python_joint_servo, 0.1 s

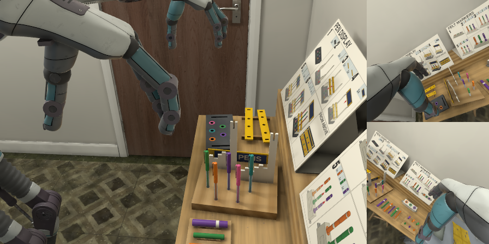R joints 26 104 17 102 98 -71 17, 612 -563 531, 0 0 -100, 100 0 0, 119, tips 21 -14 152, 30 130 154, 6 130 155. L joints 109 26 -67 107 55 -100 68, 720 -34 417, 2 0 -100, -100 3 -2, 100, tips 22 2 153, 30 -118 155, 6 -119 154. Torso joints 482. Base. Camera 724 -938 769, -5 83 -56, 100 2 -6
right.servo_j([0.457, 1.816, 0.301, 1.785, 1.718, -1.243, 0.295])
right.gripper.move(0.119)
right.move_thumb(0.021, -0.014, 0.152)
right.move_index(0.030, 0.130, 0.154)
right.move_middle(0.006, 0.130, 0.155)
left.servo_j([1.907, 0.455, -1.174, 1.871, 0.966, -1.749, 1.195])
left.gripper.move(0.100)
left.move_thumb(0.022, 0.002, 0.153)
left.move_index(0.030, -0.118, 0.155)
left.move_middle(0.006, -0.119, 0.154)
torso.move(0.482)
base.move(0.000, 0.000, 0.000)

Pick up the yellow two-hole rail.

right.servo_j([0.457, 1.816, 0.300, 1.785, 1.717, -1.244, 0.295])
left.servo_j([1.848, 0.518, -1.194, 1.880, 0.916, -1.656, 1.151])
left.gripper.move(0.082)
left.move_thumb(0.021, -0.008, 0.153)
left.move_index(0.030, -0.108, 0.155)
left.move_middle(0.006, -0.108, 0.154)
